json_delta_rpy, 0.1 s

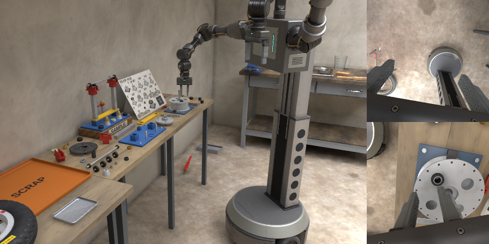R 379 -572 133, 0 0 -100, 91 -41 0, 33. L 450 374 541, 0 0 -100, 0 -100 0, 110. Base. Camera 1286 1565 785, -36 -86 -35, -92 39 0

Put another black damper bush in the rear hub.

{"right": {"position": {"x": -4.6, "y": 0.6, "z": 0.5}, "grip": 0.32}}
